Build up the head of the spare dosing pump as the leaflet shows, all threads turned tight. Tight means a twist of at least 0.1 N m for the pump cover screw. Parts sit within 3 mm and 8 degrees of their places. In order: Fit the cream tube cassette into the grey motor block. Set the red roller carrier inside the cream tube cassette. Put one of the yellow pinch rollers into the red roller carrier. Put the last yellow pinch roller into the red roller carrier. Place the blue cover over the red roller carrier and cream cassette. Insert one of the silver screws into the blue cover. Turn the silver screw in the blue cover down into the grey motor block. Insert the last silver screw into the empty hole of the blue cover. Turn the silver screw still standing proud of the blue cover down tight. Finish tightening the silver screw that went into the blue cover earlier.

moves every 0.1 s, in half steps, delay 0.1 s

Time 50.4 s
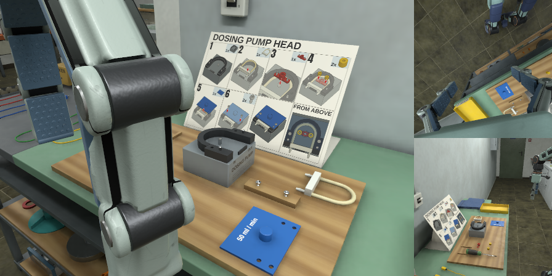C527 R482528285499600500440499580138e400426291

hold
B502498502
B506493509
B512486518
B519480527
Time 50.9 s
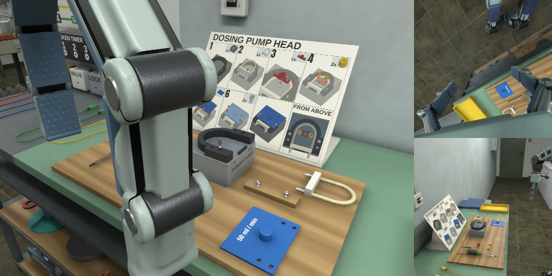C527 R484527287500600500438500579138e402426291

B525475533
B528471538
B530469542
B531468544
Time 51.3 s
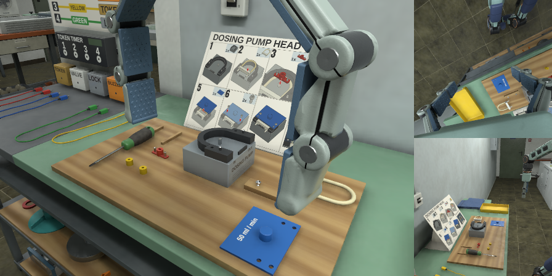C527 R500528297499600500430500572138e416426292

B531468543
B530469541
B526473536
B521478530
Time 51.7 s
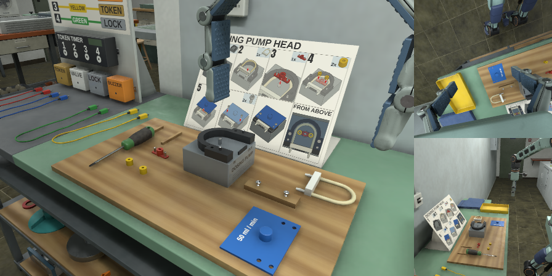C527 R518528312499600500422499562138e435426296

B516483524
B511489516
B505495507
hold
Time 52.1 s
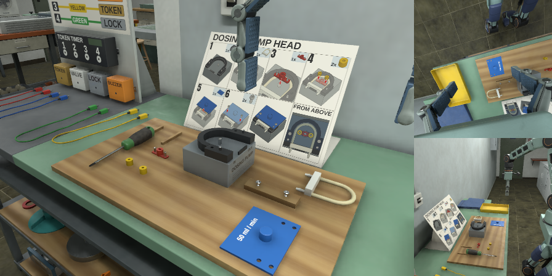C527 R526528320499600500418499557138e446426300

hold
hold
hold
hold
R507512514500500500460
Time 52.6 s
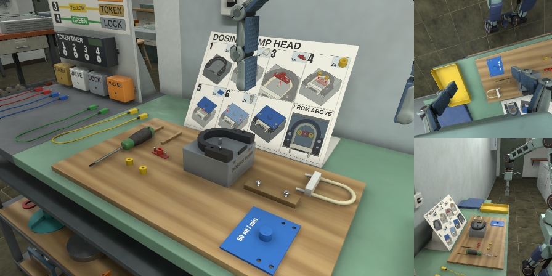C527 R525528320499600500418499557138e446426300

R515528532500500500460
R525544548500500500460
R530554560500498500460
R533560569500498500460
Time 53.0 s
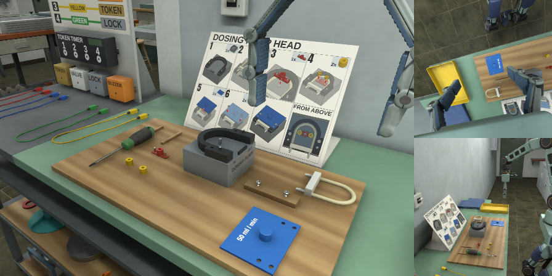C527 R528533326499600500418499557116e451428302

R533560569501498498460
R533560569501498498460
R535560570501500498460
R535562570501500498471
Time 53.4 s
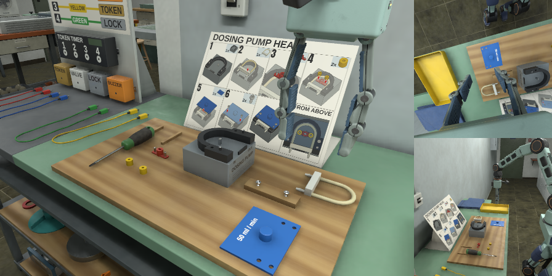C527 R535546341499600500417499556058e465436308

R533562569
R533560569501498498500
R533560569
R535562570
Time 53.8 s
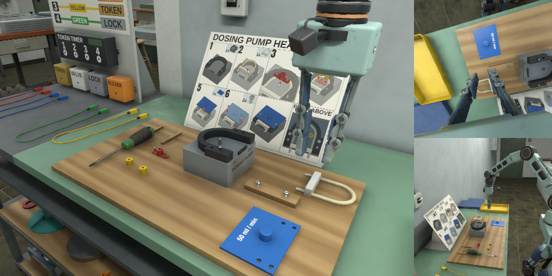C527 R542560356499600500417499555029e477447318

R534560567500498497500
R533558566
R531556562
R525544548
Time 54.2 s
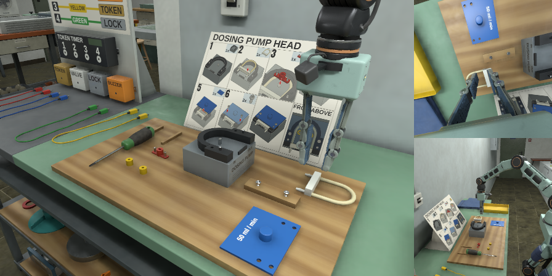C527 R550573371499600499416500554029e486462328

R518530534
R510514519
hold
hold
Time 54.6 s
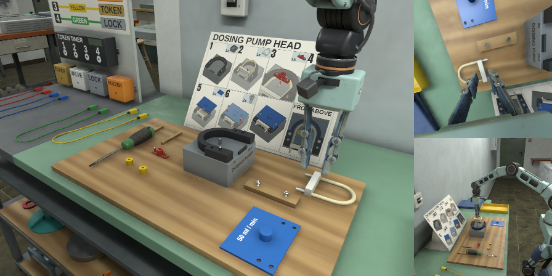C527 R553581379499600499416500554029e489472334

hold
R503520497
R501538496501498498500
R501540496
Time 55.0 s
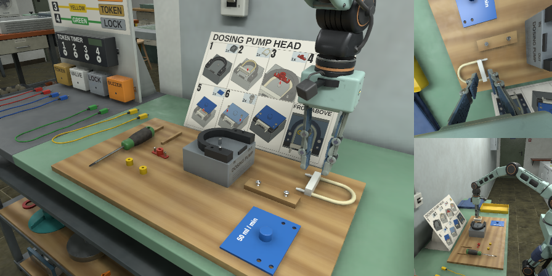C527 R554582379500600500416500554029e490472334

R501530498
R500516500
R500506500
hold
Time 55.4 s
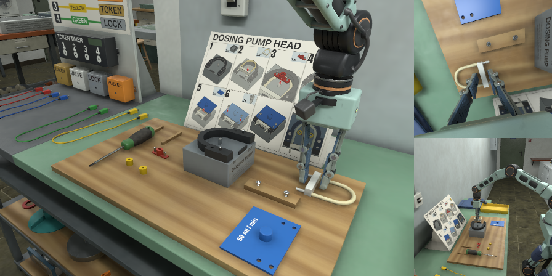C527 R554589379500600500416500554029e491475334

R500500500500500500480
hold
hold
hold
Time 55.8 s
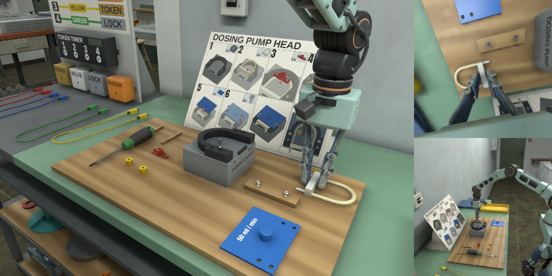C527 R554589379500600500416500554015e491475335

hold
R500500500500500500494
hold
hold
